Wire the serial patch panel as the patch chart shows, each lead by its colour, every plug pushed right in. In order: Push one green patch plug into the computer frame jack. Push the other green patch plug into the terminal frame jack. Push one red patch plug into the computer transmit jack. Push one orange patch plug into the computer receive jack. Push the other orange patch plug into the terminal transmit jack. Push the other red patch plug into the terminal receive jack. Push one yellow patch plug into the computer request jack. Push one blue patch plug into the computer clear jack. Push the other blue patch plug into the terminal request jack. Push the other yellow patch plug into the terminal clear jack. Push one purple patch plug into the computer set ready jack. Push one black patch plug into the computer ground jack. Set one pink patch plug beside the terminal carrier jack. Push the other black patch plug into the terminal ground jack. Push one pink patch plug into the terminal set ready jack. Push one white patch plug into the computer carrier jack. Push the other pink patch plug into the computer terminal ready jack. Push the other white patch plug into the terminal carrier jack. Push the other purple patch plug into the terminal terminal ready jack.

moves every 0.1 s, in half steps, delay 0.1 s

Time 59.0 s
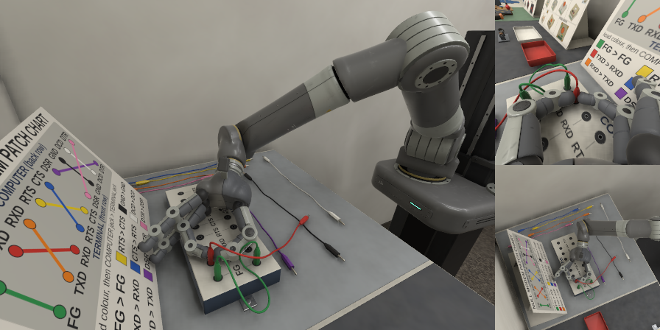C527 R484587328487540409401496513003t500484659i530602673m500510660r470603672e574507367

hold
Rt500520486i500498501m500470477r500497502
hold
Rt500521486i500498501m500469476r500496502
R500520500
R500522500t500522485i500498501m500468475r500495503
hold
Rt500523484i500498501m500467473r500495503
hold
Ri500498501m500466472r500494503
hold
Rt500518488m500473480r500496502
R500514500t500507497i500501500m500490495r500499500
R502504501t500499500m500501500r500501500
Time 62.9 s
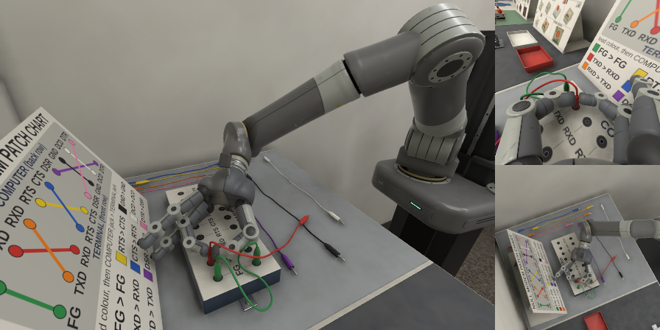C527 R484584327481540410402497519003t500485656i530599675m500511659r470599675e578505366

hold
hold
R500524500t500518489i500501500m500470479r500502499
R500516500t500509495i500512493m500483490r500512493
R500510500t500499500i500520488m500500499r500515490
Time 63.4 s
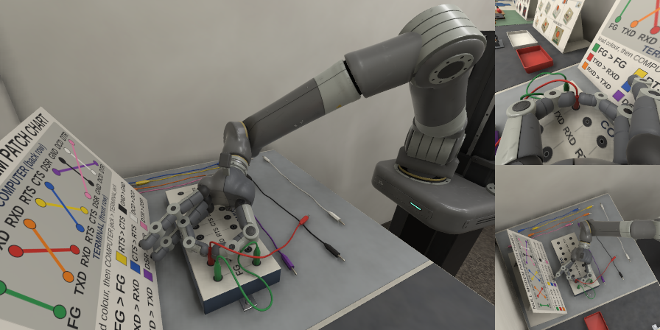C527 R484584327481540410402497519003t500485656i530598675m500511659r470600675e578505366

R500504500t500495502i500519488m500507501r500521485
Rt500495502i500518487m500508501r500516488
R500502500t500495502i500511491m500507502r500512491
R499490509
R501478523m500500501
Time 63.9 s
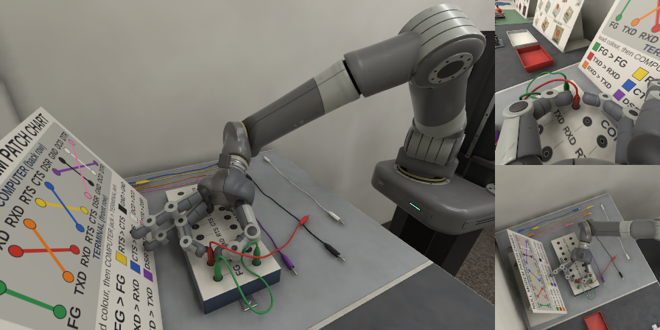C527 R484584327482541410402498519016t500480658i530623659m500519660r470623658e578505366

R502472548t500501500m500499500
R500472574502500501500t500501500
R501478597510496500500e489482539
R503482608520490497500e486486539
R502488610530486497500e486488539
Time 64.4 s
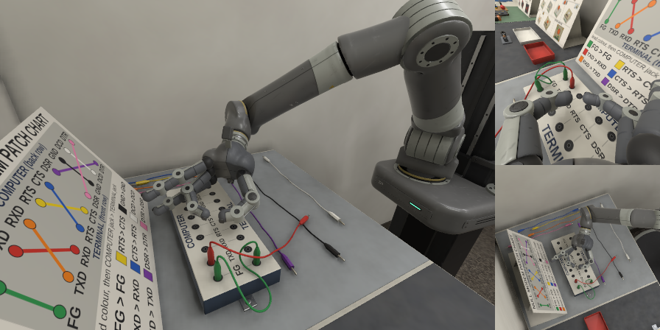C527 R485577346483545412402497517016t500480658i530625657m500519661r470625657e578499374

R502492613538482498500m500498499e487490538
R502494613544480500500m500499500e490492530
R502496610548480503500e491494523
R503498608549478504500e494496515
R504498607551478505500e499498509
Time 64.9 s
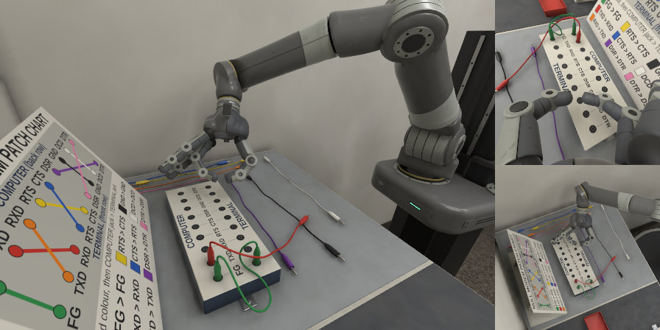C527 R486576378495575434400493499015t500480658i530625657m500518660r470625657e575496383

R504500607551480508500e504498501
R505500605550480509500m500499499e508496493
R507502606549478511500t500501500m500499500e512494487
R508504607549478514500e517494483
R508504607548480515500e523494479
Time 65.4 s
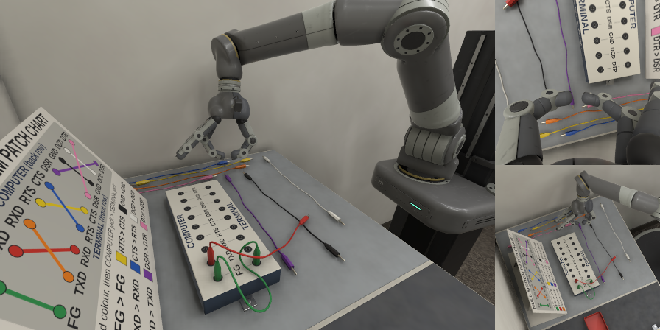C527 R487576409497596474404490475014t500480658i530625657m500517660r470625657e576495383

R508504607545482516500e524494478
R510508609540484517500e521492481
R513512601535486516500t500501500e519492484
R513520571528490513500e517498483
R510526534519492509500e513502482
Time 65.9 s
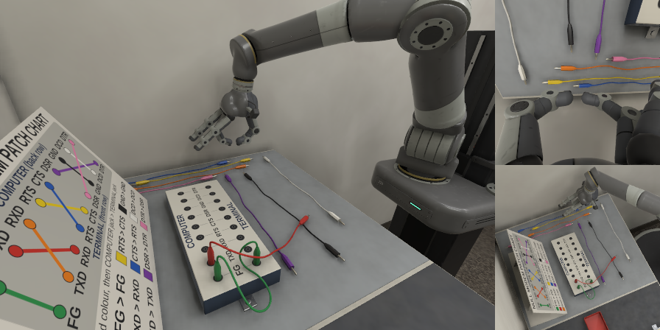C527 R490579438484598508410489457013t500481658i530625657m500517660r470625657e582492380

R506518512
hold
R500502500
hold
hold
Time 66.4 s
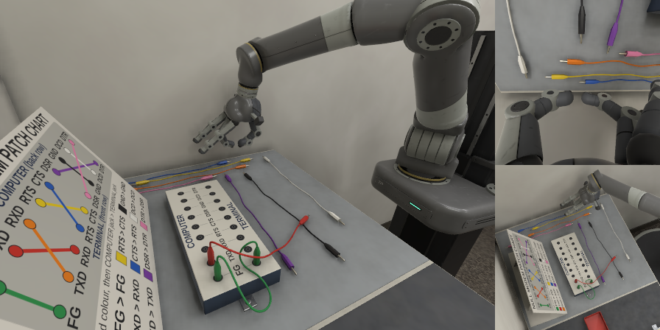C527 R492582441481597513412489454012t500481658i530625657m500517660r470625657e584492378

hold
R505514489502504501500
R510532480502506501500
R509552484500506500500
R504562495500506500500
R500550500500504500500e481522486
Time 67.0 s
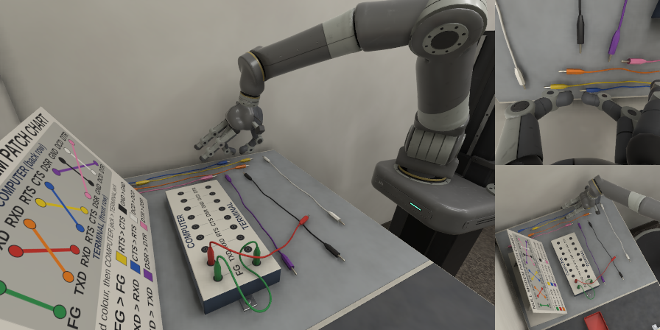C527 R493589438481597514410489458012t500481658i530625657m500517660r470625657e584494374

R502530497500504500500e488516489
R511512485500514500500e502514477
R517502470500528500500
R521500461500532500500
R521498464500532500500
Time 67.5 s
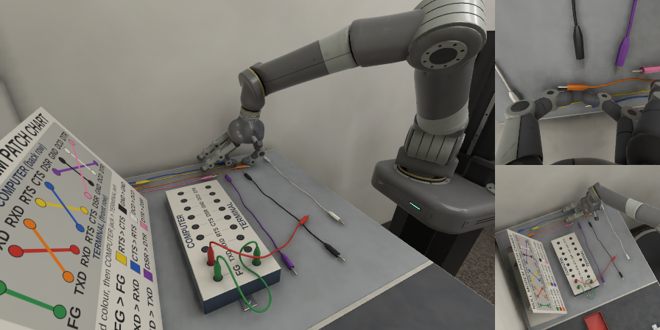C527 R495596435483597517405489470012t500481658i530625657m500517660r470625657e583499368

R514478473500520500500
R507462483498512499500
R504468491497526498500
R503484492495544496500t500499500m500501500e484530481
R501490491494552498500e478538479
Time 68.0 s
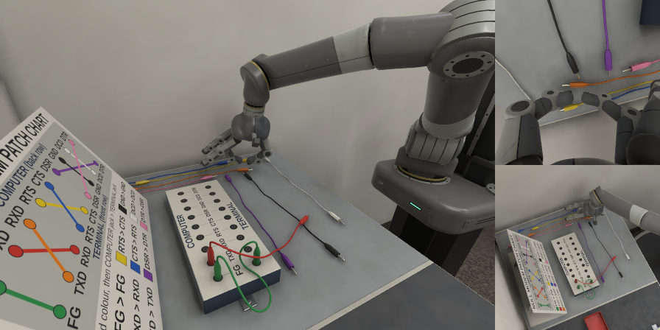C527 R499591429487597519401488490012t500481658i530625657m500517660r470625657e587502361

R504492495494554498500e476534485
R504492495493552500500e477530491
R502494494494552501500t500499500m500501500
R505494494494554501500
R504494495494554501500t500498500m500502500
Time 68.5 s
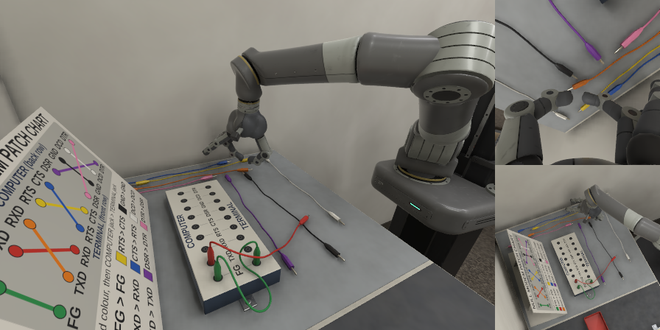C527 R500588426498598517411490544014t500480658i530625657m500518660r470625657e581511356

R504494495493554502500
R504494495493554502500e482526494
R504494495495552504500
R502494494495552504500t500499500m500501500
R505494494495554504500
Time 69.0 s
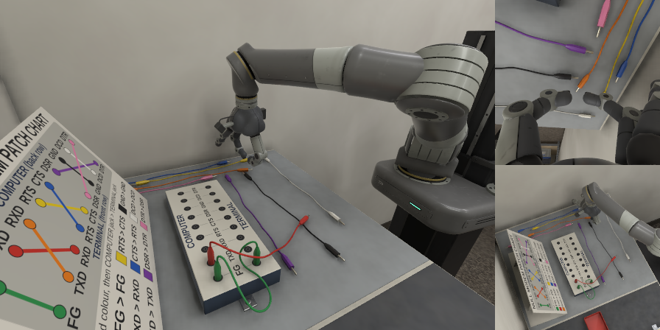C527 R501586425503599512446491584018t500478658i530625657m500520661r470625657e576518355

R504492495496554505500t500498500m500501500
R504492495496552505500e489528492
R502492497496552505500m500501500e486532492
R499492502498554506500
R496494509499550504500
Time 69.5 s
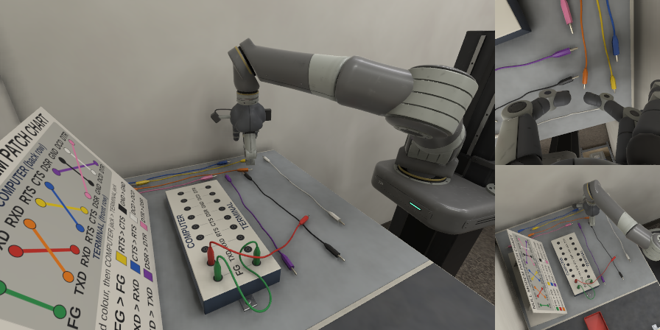C527 R502584423503600507496493600020t500477658i530625657m500521661r470625657e573526353

R494496515498536503500
R491498519499522502500
R496498512500510500500
R498500503
R500500500
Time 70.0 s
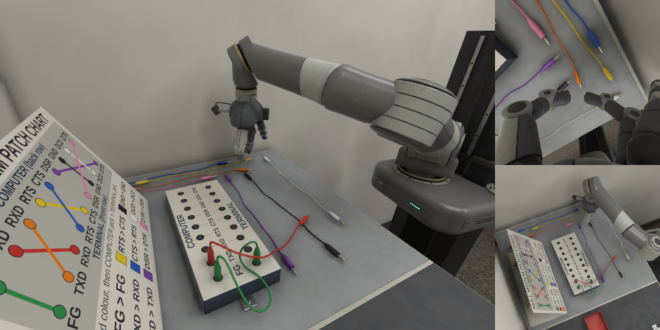C527 R500583426502600505527494596021t500477658i530625657m500521661r470625657e569530354

hold
R500504500
R490518503500502500500
R484536505500504500500
R481554506500504500500
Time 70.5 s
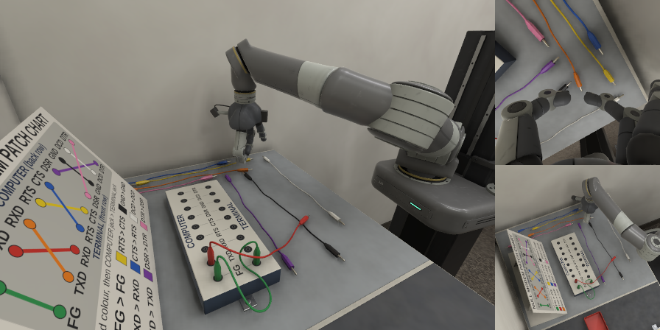C527 R499586427502600505528494596021t500477658i530625657m500521661r470625657e568531355

R484562505502504501500e481554496
R490550503e486546495
R496530502
R500510500499500502500
R500504500
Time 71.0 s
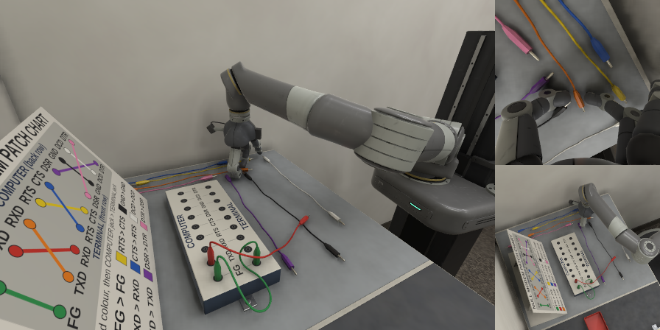C527 R496598428502600506530494595021t500477658i530625657m500521661r470625657e564541354

Rt500499500
Rt500504500m500495499
Rt500505500m500494499
Rt500504501
Rt500504501m500495500
Rm500495500
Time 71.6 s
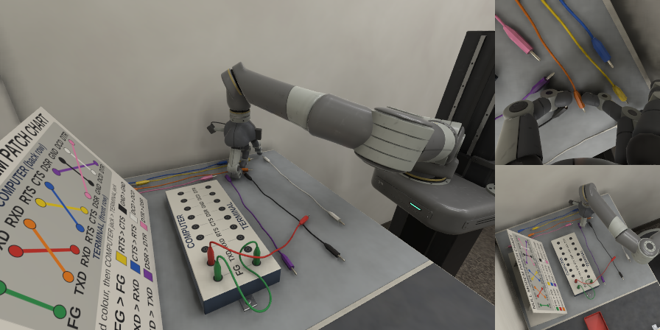C527 R496598427501600505530495595014t500479657i530625657m500517660r470625657e564541354

Rt500503500m500495500
Rt500504500m500499500
Rt500500499m500499500
Rt500501499i500498502m500496498r500497502
Rt500501499i500493506m500495497r500493506
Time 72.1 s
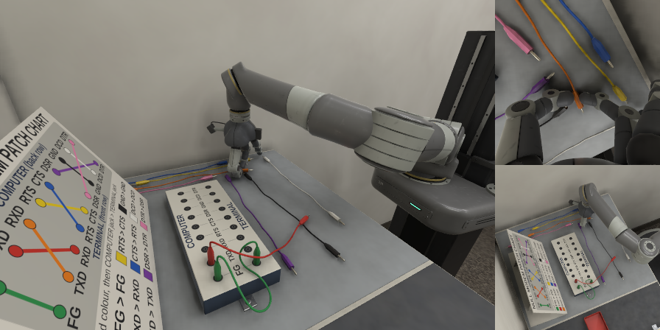C527 R496598427501600505530495595008t500482658i530625657m500513660r470625657e564541354

Rt500502499m500494497r500493506
Ri500492506r500494505
Ri500493505m500496499r500492506
Rt500503500i500494505
Ri500495503r500495504
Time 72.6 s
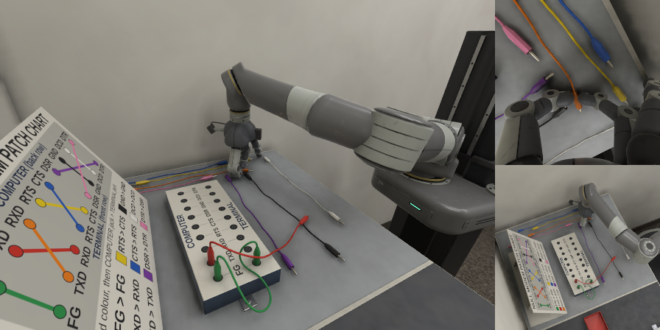C527 R496598428501600505530495595006t500482657i530616664m500511659r470616664e564541354

Rr500497502
hold
hold
hold
hold
R504492498i500501500m500496498r500501500
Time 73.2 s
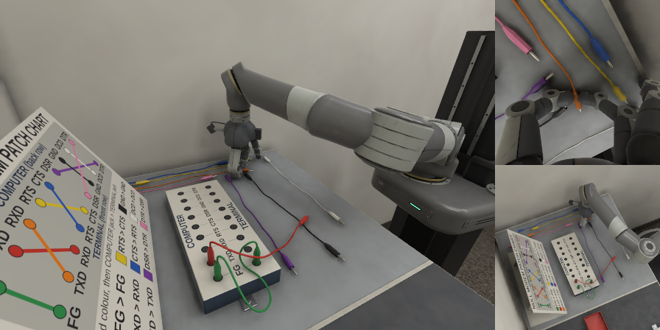C527 R496598428502600505530494595005t500482657i530611667m500511660r470611667e564541354

R510480497i500502499r500502499
R524460490t500503499i500502499m500495498
R540444482500498500500t500504498i500499501m500494497r500502499
R559430474500486500500i500495503m500493497r500499501
R571422467500472500500t500505498i500492505m500492496r500497502e574428470
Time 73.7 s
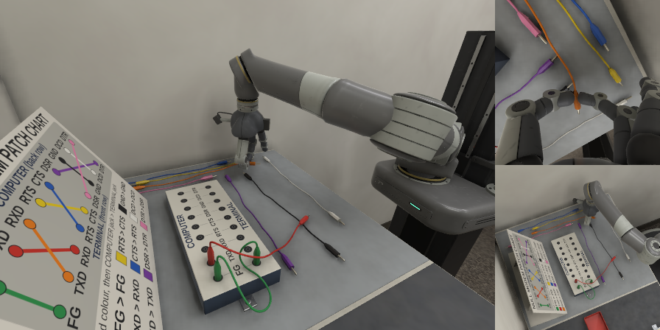C527 R503588425501600505528495596004t500483658i530612667m500510660r470614666e569535352

R578418465501462498500t500505498m500492496r500498501e586424474
R579420463500458497500t500506497i500495503m500491495e596420481
R579422463500454497500t500507497m500490495r500499501
R577422462500452497500i500499501m500489494r500496502
R577422459500448497500t500508496r500496502
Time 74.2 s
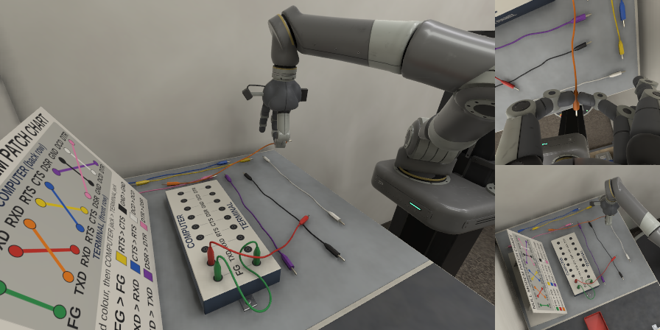C527 R524566414498600505490494599003t500484658i530604671m500510660r470612667e594514345

R577422459501446498500m500488493r500500499
R575422458501446498500m500487492r500497501
R572424456501446496500t500509495i500499500m500486492r500495503
R567424455501446496500i500498501m500485491r500494504e606456538
R565422451500446497500
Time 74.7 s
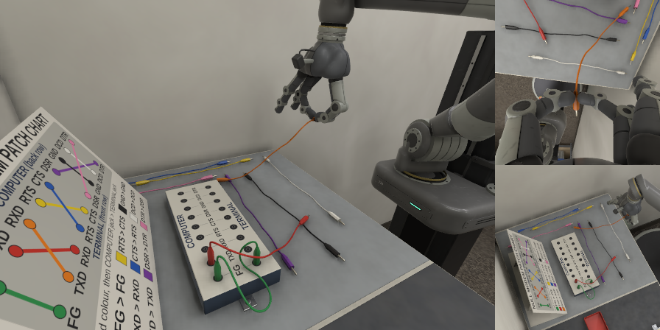C527 R545545403495600505442493581003t500484658i530604672m500510660r470605671e629496349

R558420444500446497500t500510494i500497501m500484490r500496502
R550420438500448497500
R531428424500450497500t500511494i500496502m500483489r500496502e544484532
R509442410498452499500e518488523
R480476401489454502500t500512493i500496502m500481488r500496502e502484521
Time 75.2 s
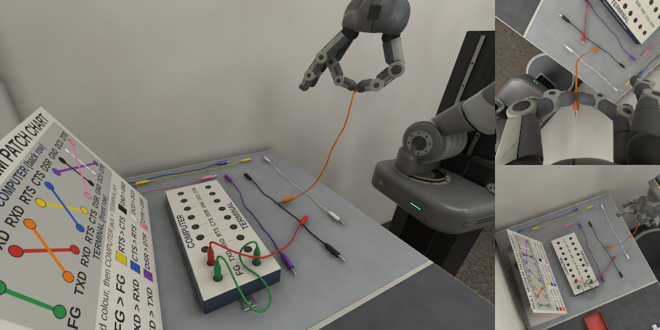C527 R557524385493600503410493544002t500484658i530600674m500510660r470600674e651489360

R459510406476458505500
R440538419468466506500
R427554430461474506500i500498501r500497501
R420560444455486507500
R415562453451496509500
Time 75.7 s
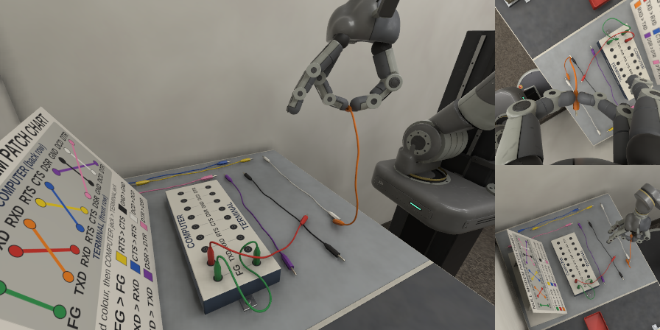C527 R543532361493596475401496513002t500484658i530596675m500510660r470596676e646485364

R413562456451502509500
R412558461451502509500e424496509
R416552469454502509500
R426546476460504508500
R432544475464504509500
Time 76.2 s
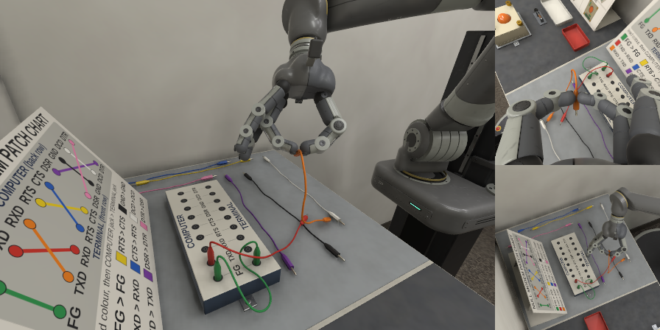C527 R522546350489579439401497514002t500484658i530595676m500510660r470594676e625482368

R433544476467502508500e422526485
R433544476468502506500e412552458
R429548475466502505500e403564457
R420554474464502506500e396566476
R411564472465504504500e392564498
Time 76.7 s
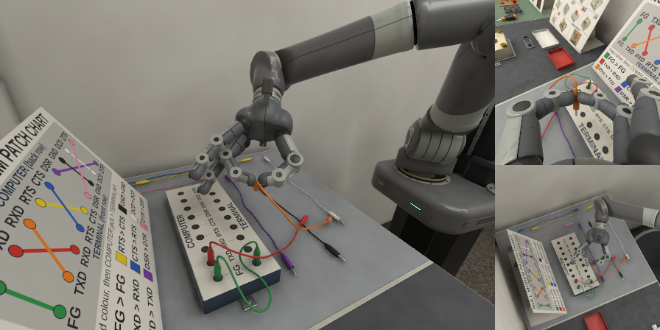C527 R504558342486555418401497515002t500484658i530595676m500510660r470594676e601492363

R414568469470504503500e399564506
R425564470478502504500e415568498
R448556477
R470542483
R489518492
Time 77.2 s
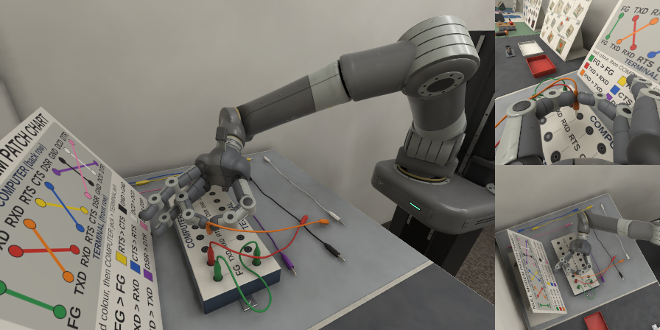C527 R483575333485535407401499516002t500484658i530595676m500510660r470594676e577509363

R496506499
R499502502499502502500
hold
hold
R500498500
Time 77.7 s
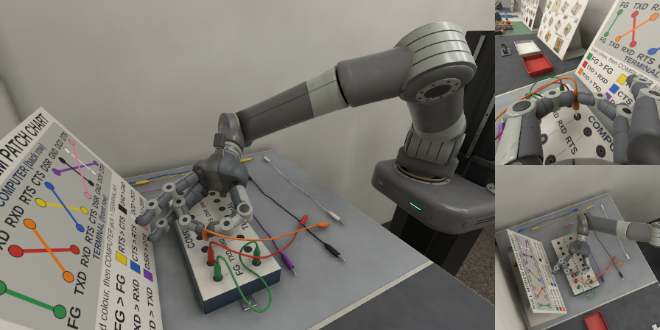C527 R482577333483534407401498517002t500484658i530595676m500510660r470594676e575511362

hold
hold
hold
hold
R496514495504500498500
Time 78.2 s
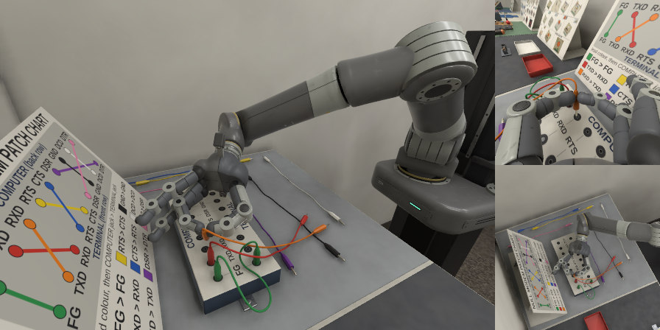C527 R482576333483534407401498517002t500484658i530595676m500510660r470594676e575511362

R493528490508500499500t500510494i500499500m500484490
R493524490t500509495m500485491
R498512496t500508495m500487492
R499508502
R500508503t500507496m500488493
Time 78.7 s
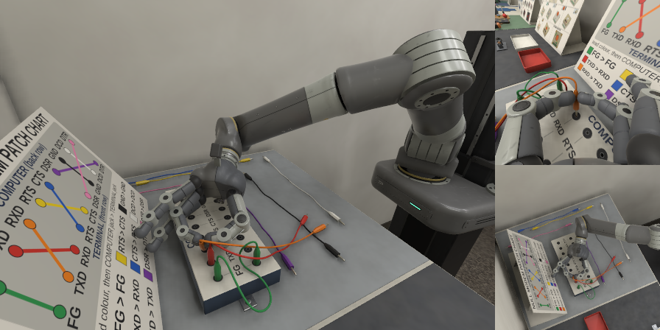C527 R480581331484537409401498517002t500484658i530594676m500510660r470594676e575514360

R499504504m500489493
R500500507
R500500510m500489494
R500500510m500490494
R500502510
